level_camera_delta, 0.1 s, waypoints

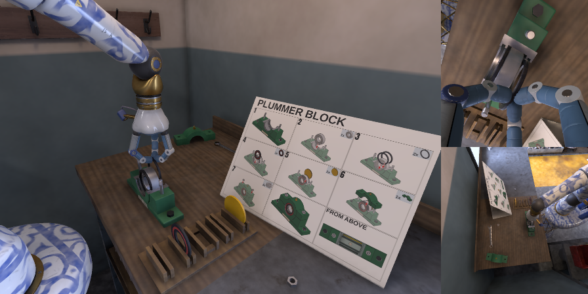R -176 325 587, -3 100 -2, 79 4 61, 2, tips 0 -12 132, 6 4 132, -7 4 131. Base. Camera 1292, 0 43 90, 100 -1 0

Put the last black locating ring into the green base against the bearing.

R500501499500500501498t500508495i497493496m503493496
